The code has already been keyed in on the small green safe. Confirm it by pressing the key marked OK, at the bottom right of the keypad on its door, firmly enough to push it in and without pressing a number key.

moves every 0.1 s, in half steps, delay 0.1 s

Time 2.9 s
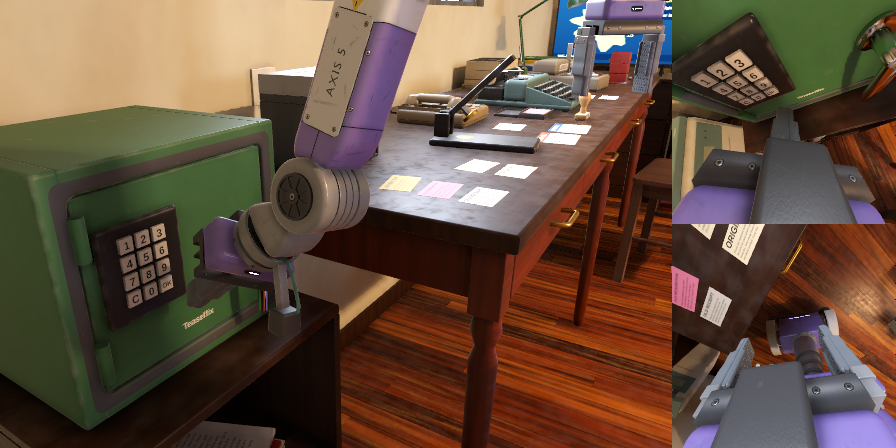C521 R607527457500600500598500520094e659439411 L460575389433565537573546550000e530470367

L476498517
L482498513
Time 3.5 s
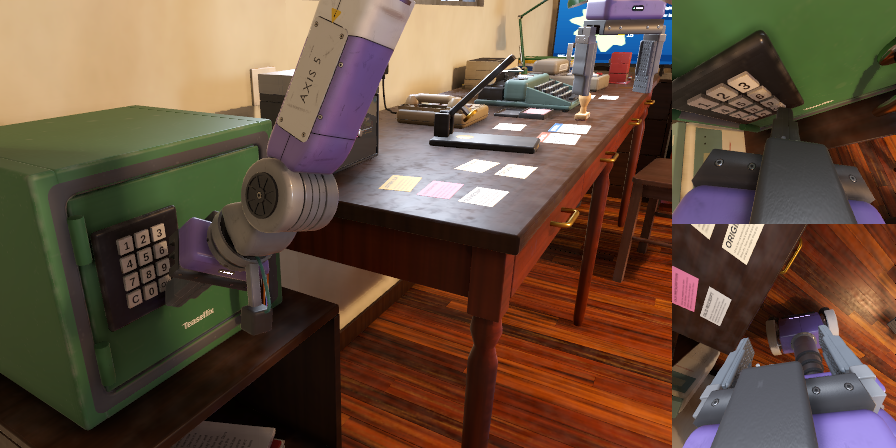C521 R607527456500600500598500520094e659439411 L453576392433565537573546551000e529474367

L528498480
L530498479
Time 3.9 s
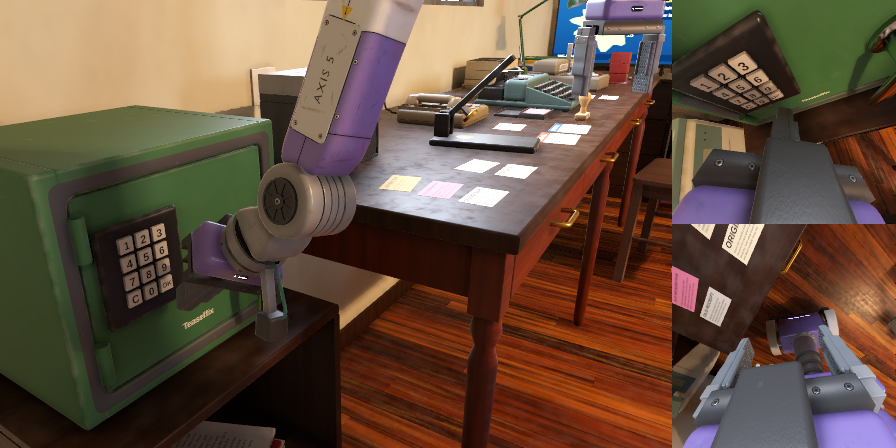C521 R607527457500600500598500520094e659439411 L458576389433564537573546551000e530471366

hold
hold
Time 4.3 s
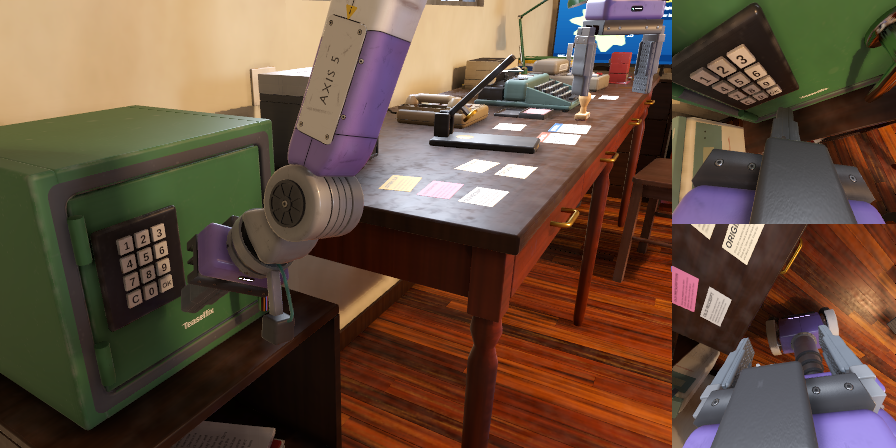C521 R607527457500600500598500520094e659439411 L459576388433564537573546551000e530471366

L553482466500500500540
L561474463500500500540
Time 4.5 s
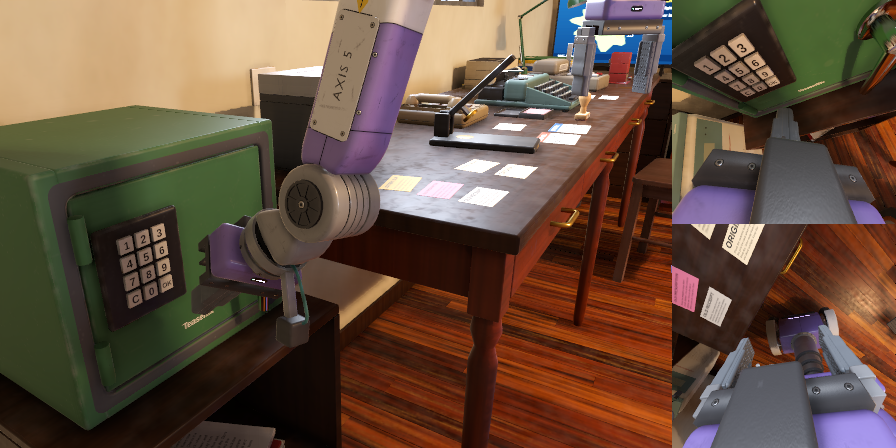C521 R607527457500600500598500520094e659439411 L464575385433564537573546551000e531469365

L563468464500500500540
L558466469500500500540
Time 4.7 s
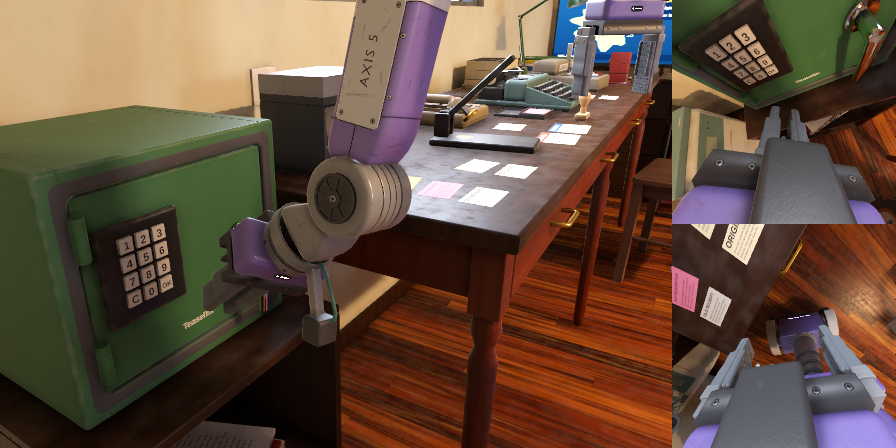C521 R607527457500600500598500520094e659439411 L469573382433564537573546551015e533464364

L545472478500500500540
L530480486500500500540
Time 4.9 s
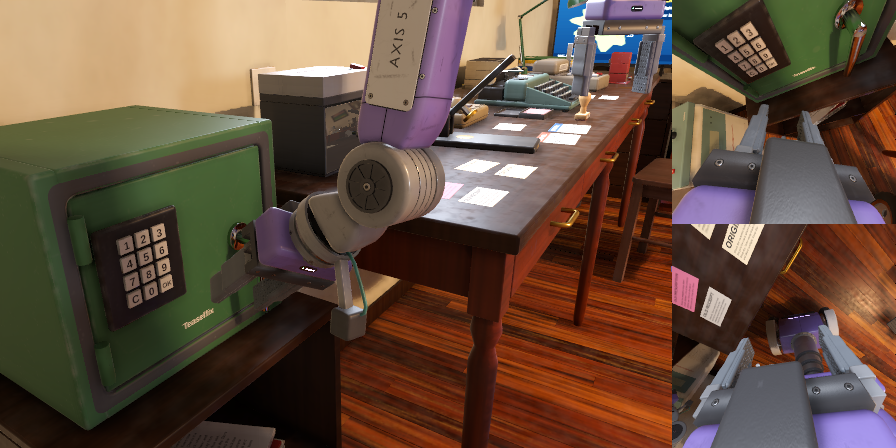C521 R607527457500600500598500520094e659439411 L475569379433564537572547551044e536460362

L515490492500502500536
hold
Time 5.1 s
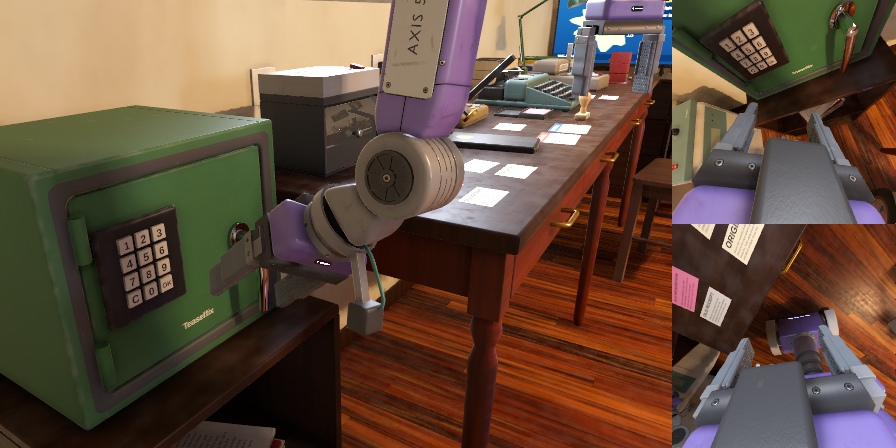C521 R607527457500600500598500520094e659439411 L479567377433564537572547551080e538457361

hold
hold
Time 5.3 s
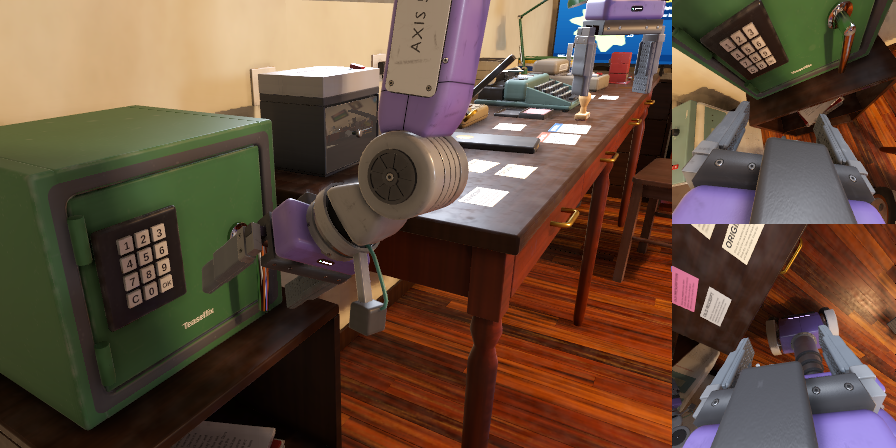C521 R607527457500600500598500520094e659439411 L480566377433564538573547550094e538456360

hold
hold
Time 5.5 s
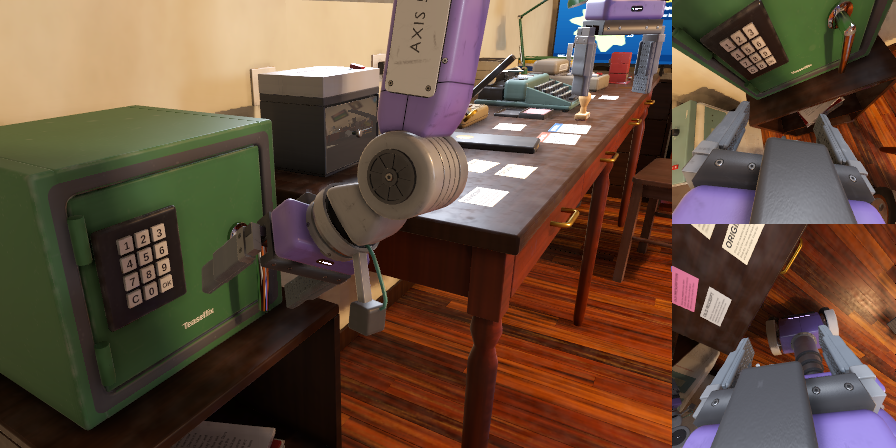C521 R607527457500600500598500520094e659439411 L479566377433564538573547550094e538457360

hold
hold
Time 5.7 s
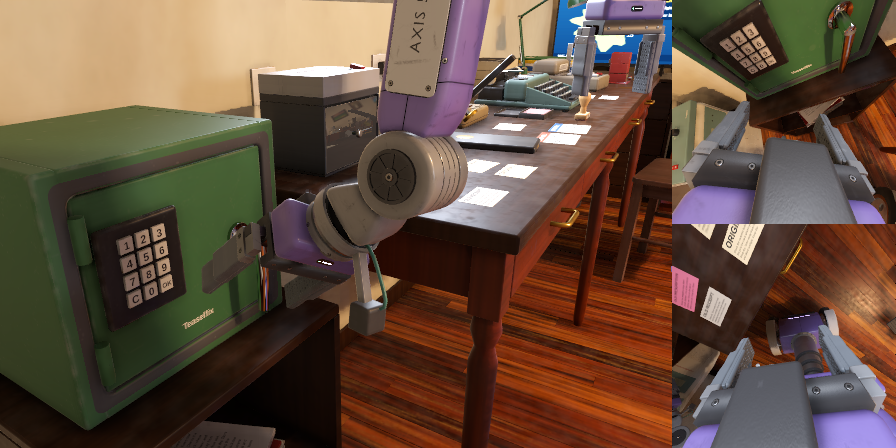C521 R607527457500600500598500520094e659439411 L479566377433564538573547550094e538457360

hold
hold
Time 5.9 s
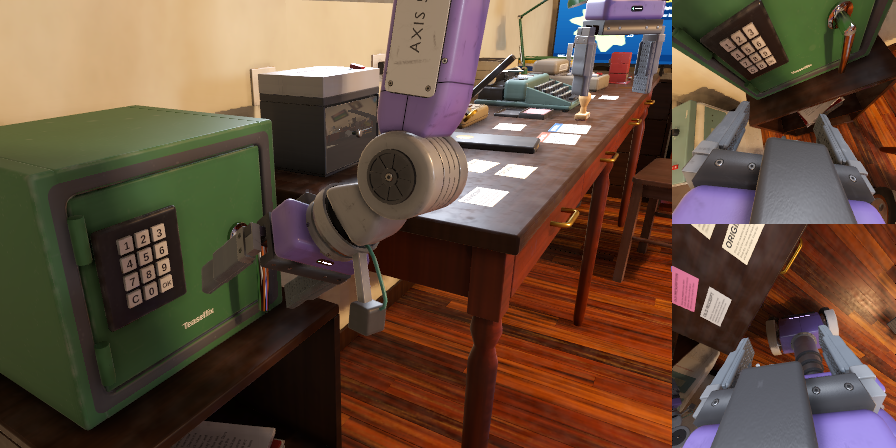C521 R607527457500600500598500520094e659439411 L479566377433564538573547550094e538457360

done
